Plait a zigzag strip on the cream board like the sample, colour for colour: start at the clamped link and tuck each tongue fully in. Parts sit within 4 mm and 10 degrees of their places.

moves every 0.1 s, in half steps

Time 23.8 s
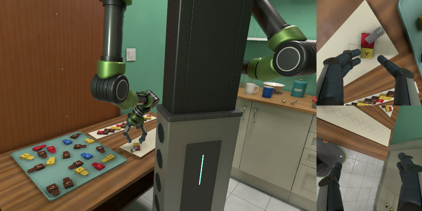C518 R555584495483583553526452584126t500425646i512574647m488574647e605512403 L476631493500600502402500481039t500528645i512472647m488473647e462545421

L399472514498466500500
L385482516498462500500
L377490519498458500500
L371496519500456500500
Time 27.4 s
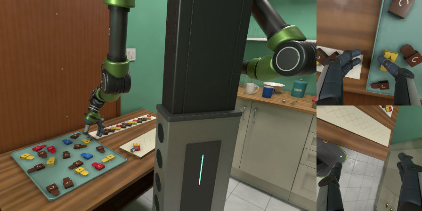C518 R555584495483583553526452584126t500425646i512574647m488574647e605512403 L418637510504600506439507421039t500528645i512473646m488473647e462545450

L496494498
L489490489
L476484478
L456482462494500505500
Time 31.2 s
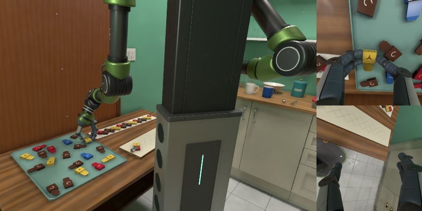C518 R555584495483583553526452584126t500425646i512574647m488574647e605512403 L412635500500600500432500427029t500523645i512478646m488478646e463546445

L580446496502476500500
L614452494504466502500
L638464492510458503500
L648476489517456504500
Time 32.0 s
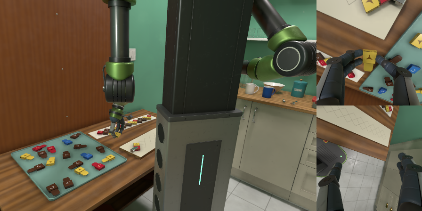C518 R555584495483583553526452584126t500425646i512574647m488574647e605512403 L455626498496599515470513405029t500523645i512478646m488478646e470546424

L652500490510454481500
L654502492504454479500
L654510492496454478500
L650516495488456481500
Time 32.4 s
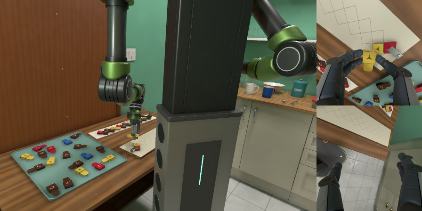C518 R555584495483583553526452584126t500425646i512574647m488574647e605512403 L480626497501598517497517402029t500523645i512478646m488478646e467545422

L632526494479460488500
L608530497472468497500
L572530499474478503500
L540526502480486504500
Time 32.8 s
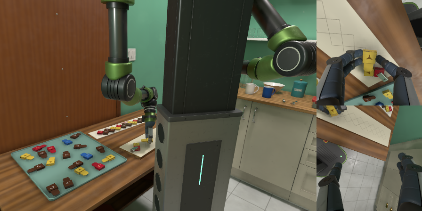C518 R555584495483583553526452584126t500425646i512574647m488574647e605512403 L497631496500600504514504401029t500523645i512478646m488478646e468546433

L518516500488494501500
L506508499
hold
hold
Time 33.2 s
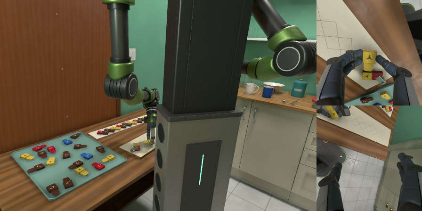C518 R555584495483583553526452584126t500425646i512574647m488574647e605512403 L498632496500600500516500401029t500523645i512478646m488478646e469546437

L498500500500500500500
hold
hold
L494512499
L490524497500498500500
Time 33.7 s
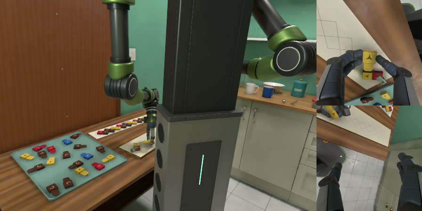C518 R555584495483583553526452584126t500425646i512574647m488574647e605512403 L498633496500600500516500401029t500523645i512478646m488478646e469546437

L486526497
L484520498
L482510498
L478504496
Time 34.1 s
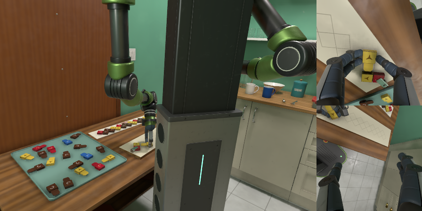C518 R555584495483583553526452584126t500425646i512574647m488574647e605512403 L495636496500600500517500401029t500523645i512478646m488478646e469546437

L471502495
L465500494
L465500494
L467500493
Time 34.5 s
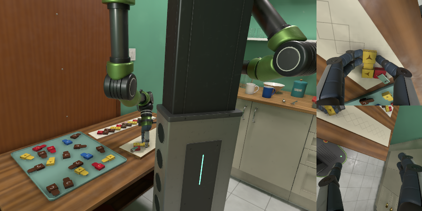C518 R555584495483583553526452584126t500425646i512574647m488574647e605512403 L491636495500600500517500401029t500523645i512478646m488478646e469546435

L474500497
L482500498
L490500499
hold
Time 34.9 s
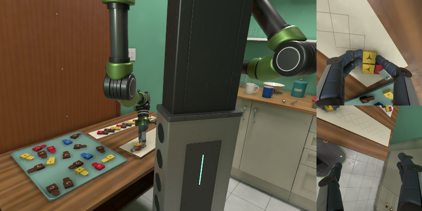C518 R555584495483583553526452584126t500425646i512574647m488574647e605512403 L487636494500600500517500401029t500523645i512478646m488478646e468546434

hold
hold
Lt500498500i500502500m500502500
Lt500501500i500501500m500501500
Lt500502500i500498500m500498500
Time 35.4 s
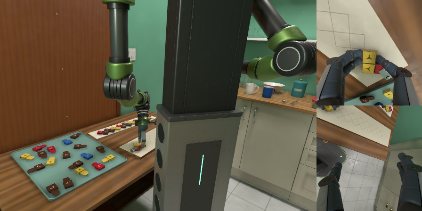C518 R555584495483583553526452584126t500425646i512574647m488574647e605512403 L487636494500600500517500401030t500524645i512477647m488477647e468546434

Lt500503500i500497500m500497500
Lt500503500i500496500m500496500
Lt500503500
hold
Lt500502500
L500492500t500501500
L500478500
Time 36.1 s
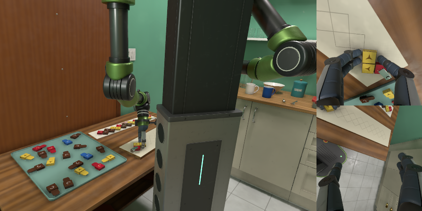C518 R555584495483583553526452584126t500425646i512574647m488574647e605512403 L487636494500600500517500401038t500528645i512474646m488474647e468546434

L494468499504502500500
L485464495514508497500
L465464492522520496500m500499500
L436464486526536499500i500499500
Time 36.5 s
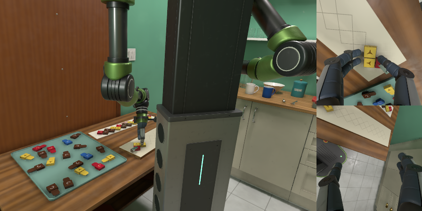C518 R555584495483583553526452584126t500425646i512574647m488574647e605512403 L485631494501600506513506401038t500528645i512473646m488473647e467546428

L412468481523550506500
L397474480515560512500
L391484481506564516500
L392492483496564519500
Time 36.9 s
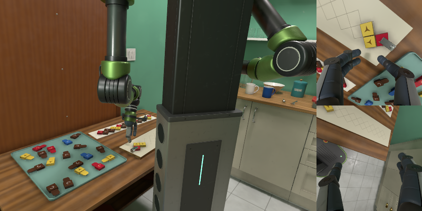C518 R555584494483583553526452584126t500425646i512574647m488574647e605512403 L469626491501599516482516403039t500528645i512473647m488473647e468544417

L394500485488562517500
L398504486481558512500
L400508486479558508500
L400510486480556502500
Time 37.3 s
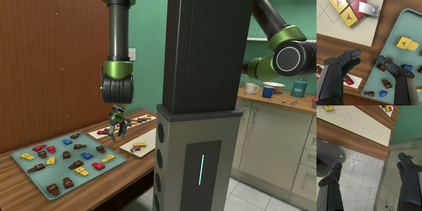C518 R555584495483583553526452584126t500425646i512574647m488574647e605512403 L452626489499600508450506414039t500528645i512473647m488473647e471545417

L404510484482556502500
L408510485488552501500
L422512486494546501500
L439512490498536502500
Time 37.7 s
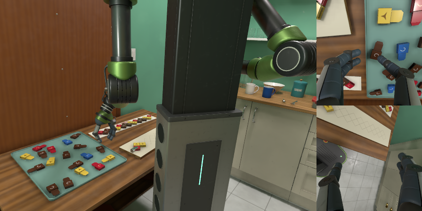C518 R555584495483583553526452584126t500425646i512574647m488574647e605512403 L437628486501600500426501432039t500528645i512473647m488473647e473545419

L459510494500526502500
L478506496
hold
hold
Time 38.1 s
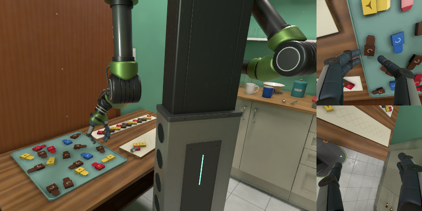C518 R555584495483583553526452584126t500425646i512574647m488574647e605512403 L432629485500600500419500441039t500528645i512473647m488473647e475545419

hold
L516508514502500498500
L533514527503500494500
L544520538505502491500
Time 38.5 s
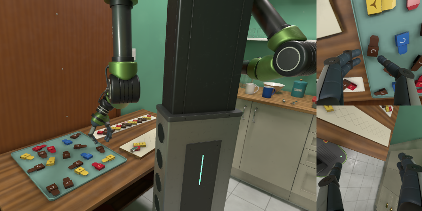C518 R555584495483583553526452584126t500425646i512574647m488574647e605512403 L435631487502600502419502441039t500528645i512473647m488473647e474545420

L544520536
L535520531503502494500
L527520523504502496500
L515522512
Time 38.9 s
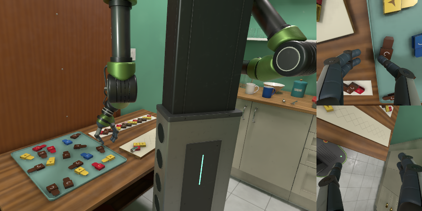C518 R555584495483583553526452584126t500425646i512574647m488574647e605512403 L441634492505600503419506442039t500528645i512473647m488473647e472545423

L509520505502500498500
L502516502
L500510500
L498506498
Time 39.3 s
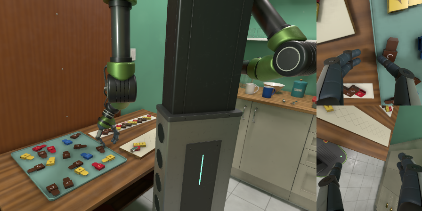C518 R555584495483583553526452584126t500425646i512574647m488574647e605512403 L442637493505600504419507442039t500528645i512473647m488473647e471546424

L495502494
L491500489
L486500483
L486500485
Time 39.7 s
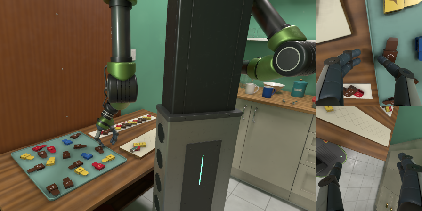C518 R555584495483583553526452584126t500425646i512574647m488574647e605512403 L440637491506600504419507442039t500528645i512473647m488473647e472545423

L491500489
L495498494
L498494496
L489488491
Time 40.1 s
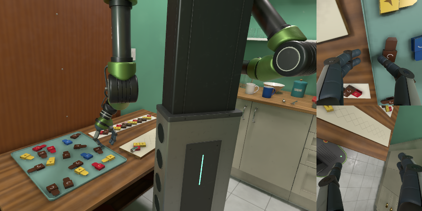C518 R555584495483583553526452584126t500425646i512574647m488574647e605512403 L439636490506600504419507442039t500528645i512473647m488473647e473545422

L476484480
L456484464495500507500
L443484454491500511500
L452488461491500511500
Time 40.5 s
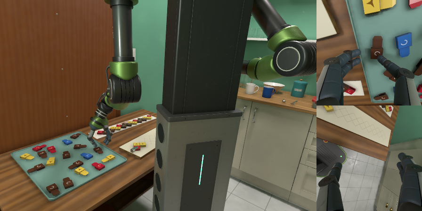C518 R555584495483583553526452584126t500425646i512574647m488574647e605512403 L432634484502600501419503442039t500528645i512473647m488473647e475545420

hold
L489498491498500504500
hold
hold
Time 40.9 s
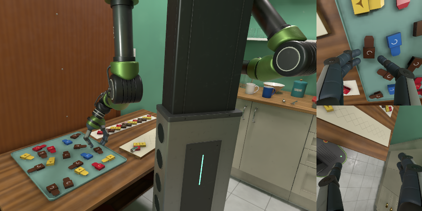C518 R555584495483583553526452584126t500425646i512574647m488574647e605512403 L430633482500600500419500442039t500528645i512473647m488473647e476545420

hold
L500502502500494500500
L500506502500490500500
L500508502500486500500
L502512500500488500500
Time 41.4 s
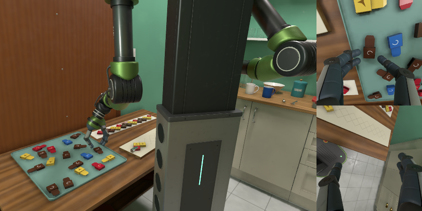C518 R555584495483583553526452584126t500425646i512574647m488574647e605512403 L430634482500600500421500439039t500528645i512473647m488473647e475545421

L502520500
L500528500
L500528500t500496499i500503499m500503499
L500522500t500500501i500501500m500501500
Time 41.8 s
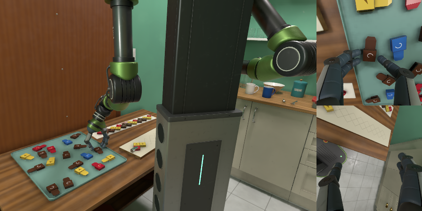C518 R555584495483583553526452584126t500425646i512574647m488574647e605512403 L430638482500600500423500436038t500528645i512473646m488473646e474545422

Lt500497500i500502500m500503500
L500506500t500501501i500500501m500500501
hold
Lt500496500i500504500m500504500
Lt500495500i500505500m500505500
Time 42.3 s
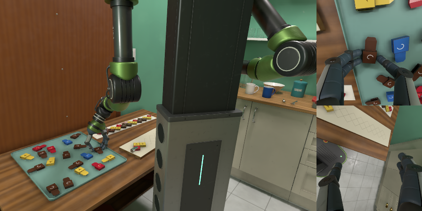C518 R555584495483583553526452584126t500425646i512574647m488574647e605512403 L430639482500600500423500436035t500526646i512475647m488475647e474545423

Li500505500
Lt500497499i500502499m500502499
Lt500494498i500503499m500504499
hold
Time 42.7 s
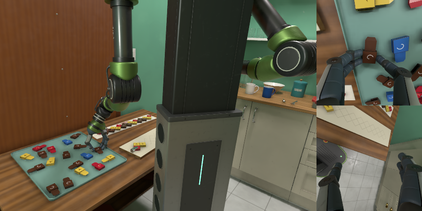C518 R555584495483583553526452584126t500425646i512574647m488574647e605512403 L430639482500600500423500436029t500524645i512477646m488478647e474545423

L500502500i500504499m500505499
hold
hold
L500488500
L502472502
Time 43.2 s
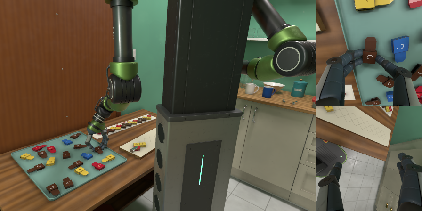C518 R555584495483583553526452584126t500425646i512574647m488574647e605512403 L430639482500600500423500436029t500523645i512477646m488478647e474545423

L515454509500504500500
L534446519500510500500
L562448534500518500500
L583456548500524500500
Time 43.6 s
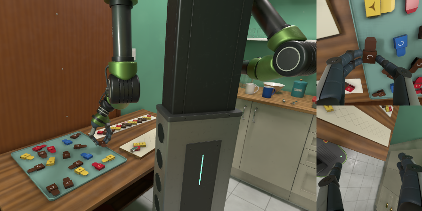C518 R555584495483583553526452584126t500425646i512574647m488574647e605512403 L436630486499600500419500441029t500523645i512477646m488478647e474545420

L600470556500528498500
L609480561500532498500
L615490567500534498500
L622496570500536498500
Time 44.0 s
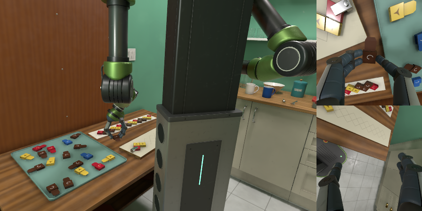C518 R555584495483583553526452584126t500425646i512574647m488574647e605512403 L454627496499600500410499456029t500523645i512477646m488478647e469545421

L630504575500538498500
L632510575500538498500
L626516569500536498500
L609520561500532498500
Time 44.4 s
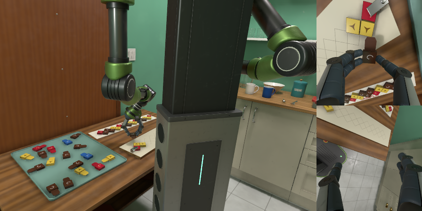C518 R555584495483583553526452584126t500425646i512574647m488574647e605512403 L475629508499600500403499476029t500523645i512477646m488478647e468546432

L581524544500524498500
L553526531500516498500
L528520515
hold
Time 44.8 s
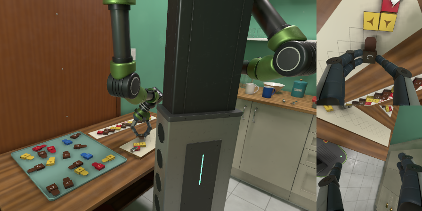C518 R555584495483583553526452584126t500425646i512574647m488574647e605512403 L484633513499600499401499485029t500523645i512477646m488478647e471546441

hold
hold
hold
L500510496502498500500
L501520492
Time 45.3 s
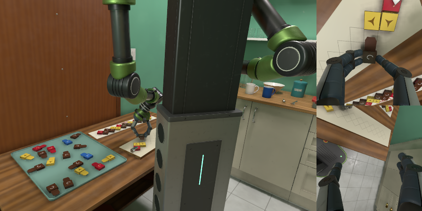C518 R555584495483583553526452584126t500425646i512574647m488574647e605512403 L484633513500600500401500485029t500523645i512477646m488478647e471546441

L501524488
L501520486
L502510484
L502504480
